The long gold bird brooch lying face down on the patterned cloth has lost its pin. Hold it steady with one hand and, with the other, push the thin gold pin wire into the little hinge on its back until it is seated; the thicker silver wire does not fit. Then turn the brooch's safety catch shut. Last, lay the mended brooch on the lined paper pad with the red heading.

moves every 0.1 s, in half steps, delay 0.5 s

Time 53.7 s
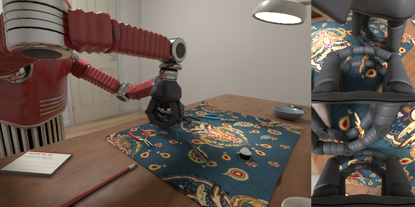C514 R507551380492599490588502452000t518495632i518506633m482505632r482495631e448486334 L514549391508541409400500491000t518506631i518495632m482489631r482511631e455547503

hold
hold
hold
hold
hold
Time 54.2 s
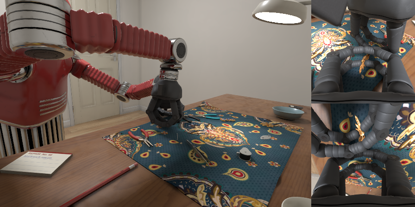C514 R507551381492599490588502452000t518495632i518506633m482505632r482495631e448486334 L514549391508541409400500491000t518506631i518495632m482489631r482511631e455547503

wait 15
R499496499
R496496496
R494498494
R497498494
hold
R499498499
R499498501
R500498503
R500498506
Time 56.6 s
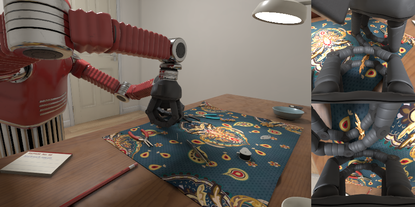C514 R507551380492599490588502452000t518495632i518506633m482505632r482495631e448486334 L514549391508541409400500491000t518506631i518495632m482489631r482511631e455547503

R500498506
R501496504
R501496504
hold
hold
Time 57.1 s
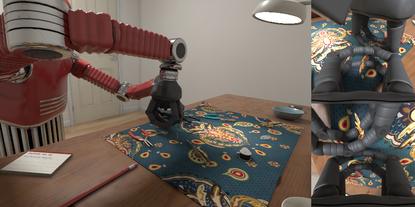C514 R507551380492599490588502452000t518495632i518506633m482505632r482495631e448486334 L514550391508541409400500491000t518506631i518495632m482489631r482511631e455547503

hold
R501498504
hold
R501498507
hold
R501496504
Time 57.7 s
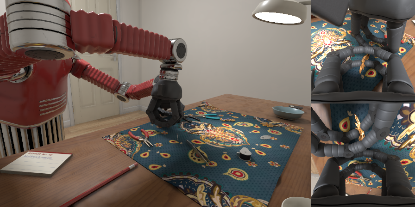C514 R507551381492599490588502452000t518495632i518506633m482505632r482495631e449486334 L514550391508541409400500491000t518506631i518495632m482489631r482511631e455547503

R501496504
hold
L497498497
hold
hold
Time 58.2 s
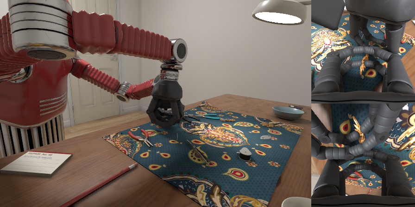C514 R508551382492599490588502452000t518495632i518506633m482505632r482495631e449486335 L514550391508541409400500491000t518506631i518495632m482490630r482510630e455547503

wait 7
Lt500491494
hold
hold
hold
hold
hold
hold
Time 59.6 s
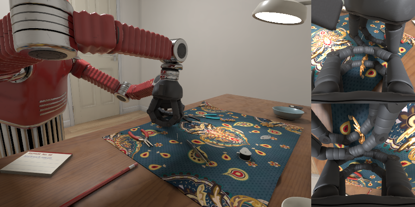C514 R508551382492599490588502452000t518495632i518506633m482505632r482495631e449486336 L514549391508541409400500491000t518506631i518495632m482490630r482509630e455547503

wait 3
R497496497
R494496494 Li500514492r500490495
R493496490 Lt500496496i500507494m500506496r500494496
R492494489 Lt500506498i500495497m500498499r500503499
R493494487 Lt500513500i500487498m500492500r500509500
R493492490 Lt500512502i500486500m500491501r500510501
L499492501t500507500m500491501r500509501
L499488504m500493501r500507501
L497486508t500501499m500497501r500504501
L497486511m500501500r500500501
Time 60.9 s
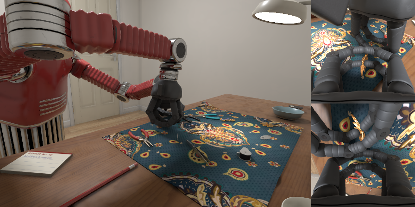C514 R507551380492599490588502452000t518495632i518506633m482505632r482495631e448486333 L514550391508541409400500491000t518509630i518494630m482489629r482511629e455547502

L499488510r500498500
hold
hold
hold
R500498500 L497498500500504500500t500497500i500503500m500503500r500497500
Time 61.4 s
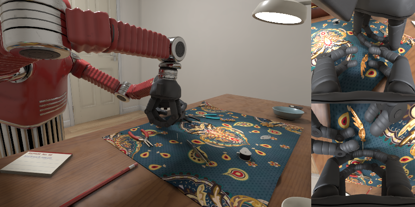C514 R506550379492599490588502452000t518495632i518506633m482505632r482495631e447486333 L514548392508541409400500491022t518519630i518481630m482479631r482521631e456546504

R500498500500498500500 L497498500500508500500t500497499i500505498m500505498r500495498
R503498500500494500500 L497498503500516500500t500499500i500501500m500501500r500499500
R504496501500490500500 L499498504500522500500t500500499i500502499m500502499r500498499
R504496501500490500500 L499498504500528500500t500496498i500507497m500507497r500493497
R503498500500490500500 L497498503500530500500t500501500i500500501m500500501r500499500
R503498500500490500500 L496500504500530500500t500500501r500502501
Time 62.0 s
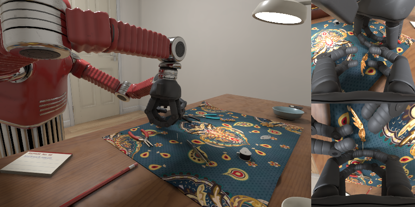C514 R506550379492599490588502452000t518495632i518506633m482505632r482495631e447486333 L514548393507541409400500493020t518518630i518482630m482482630r482518631e456546504

R504498501500490500500 L496500504500526500500r500504502
R504498501500490500500 L497498503500520500500t500500501
R504498501500490500500 L499498501500514500500
R503496500501492499500 L497504500501508499500
R501496501 L499506501
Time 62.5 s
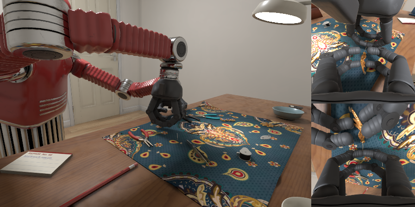C514 R507550379493599489591502459000t518495632i518506633m482505632r482495631e448486334 L513548394489541409401500513012t518515629i518487628m482487628r482513628e458542498

R500498500499498499500 L497504500
R499498501 L497500500
hold
Lt500497500i500502500m500502500r500499500
Lt500494500i500505500m500505500r500495500
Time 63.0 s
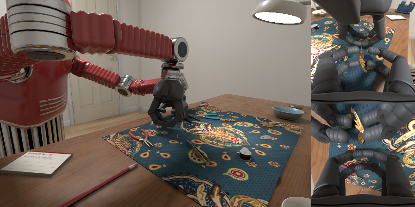C514 R509550379494599489594502467000t518495632i518506633m482505632r482495631e449487334 L512549394474541412404500529017t518517631i518484631m482484631r482516630e460535491

Lm500505500
Lt500496500i500505500m500505500r500495500
Lt500497500i500505500m500505500r500495500
Lt500497500i500505500m500503500r500498500
Lt500496500i500505500m500500499r500500499
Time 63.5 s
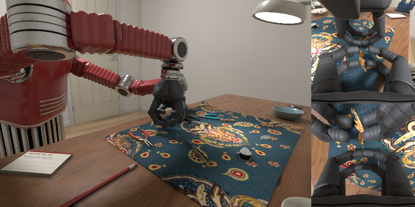C514 R509551380494599488595502468000t518495632i518506633m482505632r482495631e449487335 L512550394474541412404500529014t518515631i518485631m482484631r482516630e460536491

Lt500496500i500505500r500500499
Lt500496500i500505500
Lt500495500i500506500
L500500500t500495499i500506499
Lt500494498
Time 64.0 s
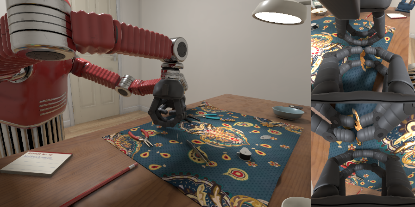C514 R509551380494599488595502468000t518495632i518506633m482505632r482495631e449487335 L512549394474541413404500529001t518509631i518492631m482489632r482512631e460536491

L499500501t500496496i500507495m500504498r500496498
L499502501t500491493i500515489m500512494r500488494
Lt500486488i500523482m500519488r500480488
Lt500482486i500527478m500524483r500475483
Li500527478
Lm500525482
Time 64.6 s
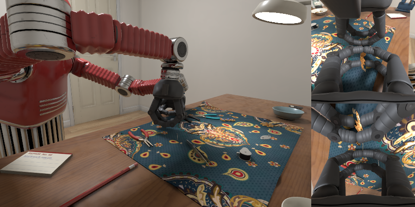C514 R509551380494599488595502468000t518495632i518506633m482505632r482495631e449487335 L512550394474541412404500529000t518505633i518494634m482489630r482512630e460536491

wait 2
R497496500500502500500
R496496501499506501500 Lr500475482
R493496501499510501500
R490496504496514501500
R490494504496518501500e503490508
R492494506496518501500
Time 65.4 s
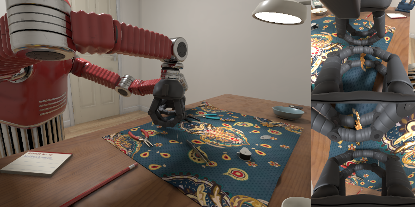C514 R509551380494599488595502468000t518495632i518506633m482505632r482495631e449487335 L512550394474541413404500529000t518504631i518495632m482489631r482512631e460536491

R490494504496518501500
R489498503496516504500
R492496503497514503500
R494496503499508501500
R497496503499504499500
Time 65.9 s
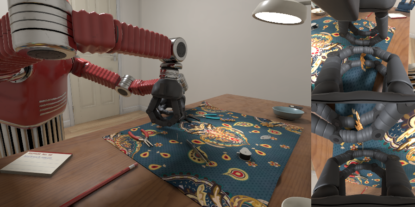C514 R507550380492599487591502459000t518495632i518506633m482505632r482495631e449486336 L512550394474541413404500529000t518504631i518495632m482489631r482512631e460535491

hold
R500498500500500500500
R499498499
hold
R497496500499500496500
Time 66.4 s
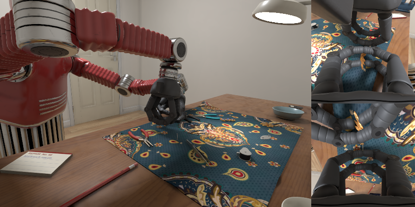C514 R505550381488598485585502447000t518495632i518506633m482505632r482495631e450485337 L512550394474541413404500529000t518504631i518495632m482489631r482512631e459535491

R499498501496498490500
R497498500493496484500
R497500500492496477500
R497500500489496472500
R497502500487496470500
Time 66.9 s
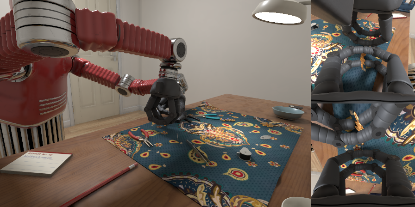C514 R505550381488598485585502447000t518495632i518506633m482505632r482495631e449485337 L512550394474541413404500529000t518504631i518495632m482489631r482512631e459535491

R496502501489494472500
R496500501489496475500
R497500500492498480500
R497500500496498487500e494492497
R499498499497498494500
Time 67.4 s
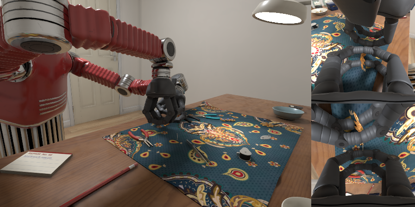C514 R505550381507597477585482450000t518495632i518506633m482505632r482495631e447482333 L512550394474541413404500529000t518504631i518495632m482489631r482512631e459535491

hold
hold
hold
R499498501
hold
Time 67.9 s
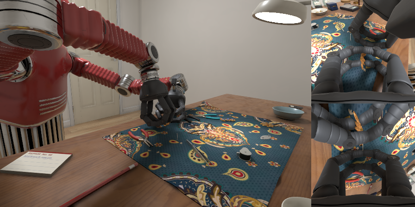C514 R505551381525592471581463455000t518495632i518506633m482505632r482495631e445481332 L512550394474541413404500529000t518504631i518495632m482489631r482512631e460535491

R499500501
hold
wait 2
R499498501
R500496503
hold
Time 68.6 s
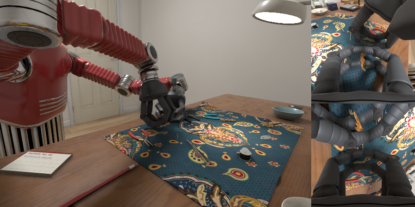C514 R505551381525592470581463455000t518495632i518506633m482505632r482495631e445481332 L512550394474541413404500529000t518504631i518495632m482489631r482512631e460535491

hold
hold
hold
hold
R499496501
hold
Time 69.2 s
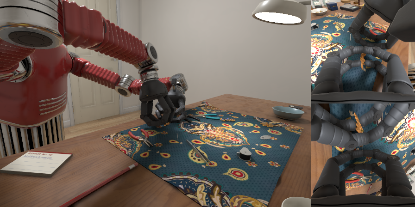C514 R505551382525592470581463455000t518495632i518506633m482505632r482495631e445481332 L512550394474541413404500529000t518504631i518495632m482489631r482512631e460535491

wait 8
R500498500
hold
hold
R500496500
hold
hold
hold
hold
hold
hold
R500498503
hold
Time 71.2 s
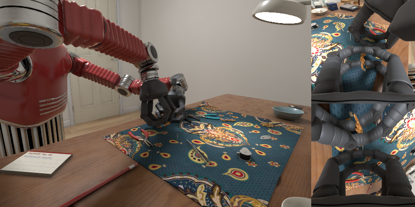C514 R505551382525592470581463455000t518495632i518506633m482505632r482495631e445480332 L512550394474541413404500529000t518504631i518495632m482489631r482512631e460535491

hold
R500498500
R501498501
Rt500503498i500495496m500495497r500505497
R500498503t500504497i500494495m500494496
R501498504t500505496i500492494m500492494r500508495
Rt500511492i500483488m500484488r500516488
Rt500512491i500481486m500481486r500519486
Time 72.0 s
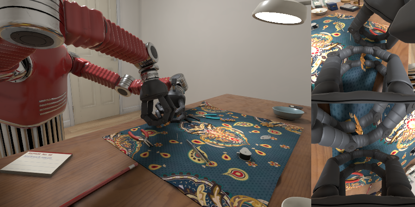C514 R506551382525592470581463455000t518496631i518505632m482505632r482495631e446480333 L512550394474541413404500529000t518504631i518495632m482489631r482512631e460535491

Rt500513490i500480485m500480485r500519485
Rt500509493i500485489m500485489r500515489
Rt500506495i500489492m500489492r500511492
Rt500503497i500494495m500493495r500507495
Rt500500499i500498498m500497498r500503498
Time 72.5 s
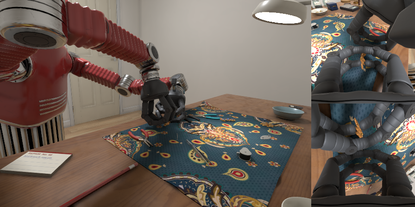C514 R506551383525592470581463455000t518495630i518506631m482506631r482495631e446481334 L512550394474541413404500529000t518504631i518495632m482489631r482512631e460535491

Rm500497498r500503498
hold
Rt500501499r500503498
hold
R500496500501500501500t500500499i500499498m500498498r500501498
R500496500504502507500t500495500i500504499m500504499r500496499
R499496499508502514500t500490500i500509500m500509499r500491499
R499498496514504523500t500490500i500510500m500510500r500490500
R500500494518504527500i500507501r500493501
R500502494520504528500t500498501m500503501
R499502496516504524500t500501500i500501500
R500500497511502517500i500499500r500501500
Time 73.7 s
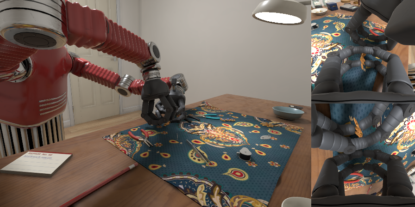C514 R506551383520594473583469453005t518489630i518510630m482509630r482490630e446481334 L512550394474541413404500529000t518505631i518495632m482489631r482512631e460535491

R499500499507502510500t500501500m500499500
R499498499503500506500
Rt500501501
R499496501500500500500t500501500
Rt500501500i500499500m500499500r500501500
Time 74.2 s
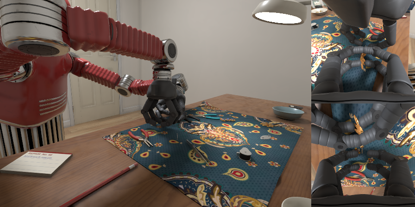C514 R506552382498599486585494448017t518484630i518516631m482516631r482484631e447485333 L512550394474541413404500529000t518504631i518495632m482489631r482512631e460535491

hold
hold
hold
hold
R499498499
hold
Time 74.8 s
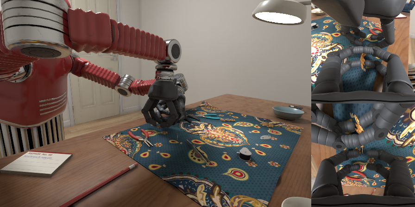C514 R505552382496599488585497447014t518485631i518515631m482515631r482486631e448485334 L512550394474541413404500529000t518504631i518495632m482489631r482512631e460535491

hold
R500498500
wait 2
R499500501
R497502500
R497504500
hold
R500500500
Rt500501500i500498500m500498500r500502500
Rt500505500i500495500m500495500r500505500
Rm500495500
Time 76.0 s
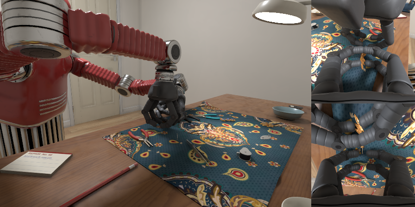C514 R505553382496599488585497447014t518485631i518515631m482515631r482486631e448486333 L512550394474541413404500529000t518504631i518495632m482489631r482512631e460535491

Rt500504500i500495500m500495500r500505500
Rt500504500i500495500m500495500r500505500
Rt500504500i500495500m500495500r500505500
Rt500504500i500495500m500496500r500504500
Rt500500499i500499499m500499499r500501499
Rt500506496i500490494m500489493r500511493
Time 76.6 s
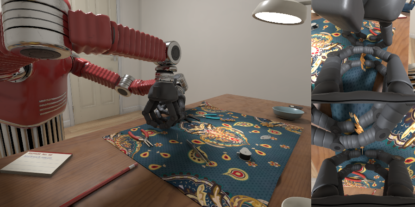C514 R505553382496599488585497447005t518489631i518511631m482510631r482490631e448486333 L512550394474541413404500529000t518504631i518495632m482489631r482512631e460535491

R499498501t500512492i500482487m500480486r500520486
Rt500516489i500477482m500475481r500524481
R500498503t500515489r500523482
R501498504
hold
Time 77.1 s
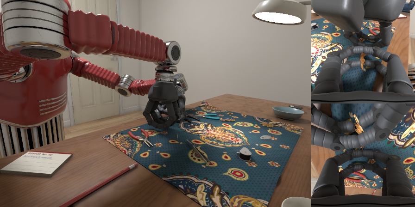C514 R505553382496599488585497447000t518493631i518505631m482507632r482493631e448486333 L512550394474541413404500529000t518504631i518495632m482489631r482512631e460535491

R500496503
R501496501t500511492i500482487m500481486r500519487
R503496503t500506495i500488492m500487491r500513492
R500498503t500502498i500494496m500494496r500506496
Rt500498500i500500499m500499499r500501499
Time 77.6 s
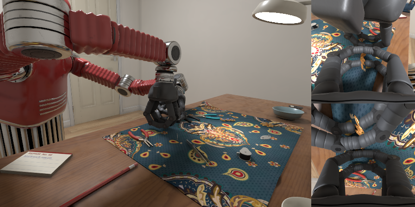C514 R506553382496599488585497447000t518495630i518505630m482505630r482495630e448486334 L512550394474541413404500529000t518504631i518495632m482489631r482512631e460535491

hold
R500498500t500499499i500500499m500499498
Rt500500499r500501498
hold
Rt500506496i500491494m500490493r500510493
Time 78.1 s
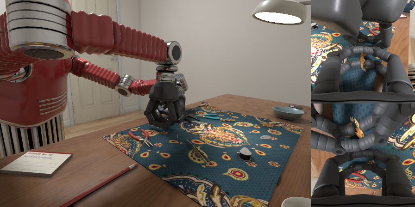C514 R506553383496599488585497447000t518493630i518505630m482506630r482495630e448486335 L512550394474541413404500529000t518504631i518495632m482489631r482512631e460535491

Rt500512492i500483488m500482487r500518487
Rt500514490i500481484m500480483r500520484
R499494499t500507494i500489490m500488489r500512490
R499492499t500495499i500503498m500502498r500497498
R499490499500494500500t500487502i500514502m500513502r500486502
R500488497503486500500t500487503i500515504m500515503r500485504
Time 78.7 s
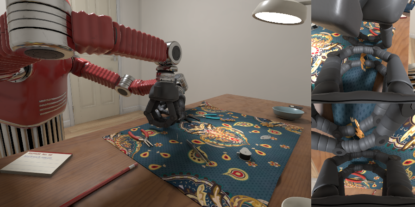C514 R506553383496599488585497447000t518493628i518504628m482506629r482495628e449486335 L512550394474541413404500529000t518504631i518495632m482489631r482512631e460535491

R501488496506478500500t500492503m500511504r500489504
R501490493506472500500t500498502i500504502m500504502r500496502
R501494493507466501500t500501500r500500501
R501494493508466500500t500502500i500499500m500499500r500501500e490498487
R501496493506470500500m500498500r500502500 Le497504497
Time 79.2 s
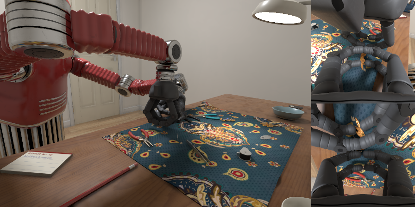C514 R506552383496599488586497450009t518486629i518511628m482512628r482488628e448486334 L512550394474541413404500529000t518504631i518495632m482489631r482512631e460535491

R500498494506478500500i500499500
R500502497503488500500t500501500i500499500 L500504500
Ri500499500m500499500r500501500
Ri500499500
Rt500501500i500499500r500501500
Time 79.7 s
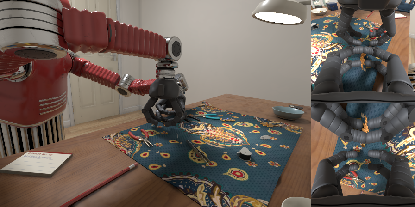C514 R507550381499600494597500477019t518482631i518518631m482518631r482482631e446486331 L512550394474541413404501528000t518504631i518495632m482488631r482512631e459535491

Ri500499500m500499500r500501500
Ri500499500
hold
hold
hold
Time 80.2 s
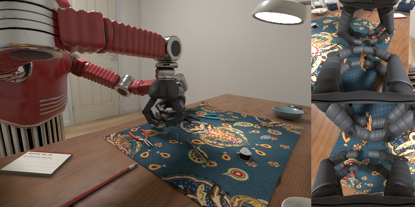C514 R507550381499600495598500482017t518483631i518517631m482517631r482483631e445487330 L512550394474541412404500529000t518504631i518495632m482488631r482512631e459536491

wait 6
Rt500503500i500497500m500497500r500503500 L497500500
R499498501501500501500t500502499i500497498m500496498r500504498 L500498500
R497498503503502500500t500506497i500490495m500490495r500510495
R494500506504504499500t500502500i500499500m500499500r500501500 L501496501
R494502506504506499500t500502499i500496499m500496499r500504499 L504496504
R494506506504506499500t500499502i500503503m500503503r500497503 L508496506
R496508507504506499500 L508498506
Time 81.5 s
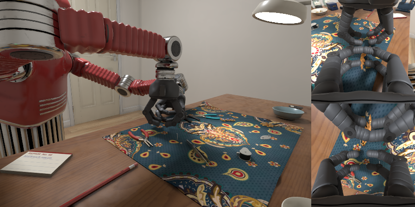C514 R507551381499600495598500482012t518486631i518514630m482514631r482486630e446487330 L512550394474541413404500528000t518504631i518495632m482488631r482511631e459536491

R496508507504504499500 L507496504
R496506504503502500500 L504496504
R497506503m500501500 L504498504
R499504501
hold
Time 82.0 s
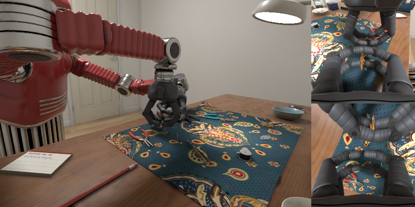C514 R506552382500600499597500477007t518488630i518511630m482511630r482489630e445488329 L514550395474541413404500529000t518504631i518495632m482488631r482511631e460534490

hold
hold
hold
R501498501500504500500
R504500504
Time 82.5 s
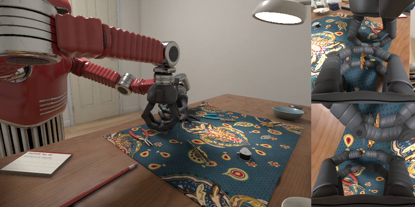C514 R506554383500600500597500476008t518488631i518512631m482512631r482488631e445489328 L515549396474541413404500529000t518504631i518495632m482488631r482511631e460533490

R501502504
R500502503
R499502499
R500502500
R499500499500502500500
Rt500502500i500498500m500498500r500502500
Rt500505500i500495500m500495500r500505500
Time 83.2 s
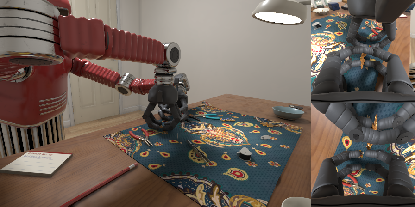C514 R506555384500600500597500475008t518488631i518512631m482513631r482488631e445489329 L515549396474541413404500529000t518504631i518495632m482488631r482511631e460533490

Rr500505500
Rt500504500i500495500m500495500r500505500
Rt500504500i500495500m500495500r500505500
Rt500504500i500495500m500495500r500505500
Rt500504500i500495500m500495500r500505500
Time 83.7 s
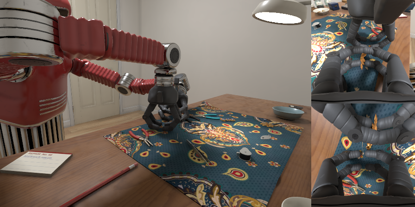C514 R506555384500600500597500474005t518490631i518510631m482511630r482490631e445490329 L515549396474541412404500529000t518504631i518495632m482488631r482511631e460533490

Rt500500499i500499500m500495500r500506500
Rt500504497i500494496m500494496r500506496
Rt500510493i500484489m500485489r500516489
Rt500516488i500476481m500477481r500523480
Rt500517487i500475480m500475480r500525479
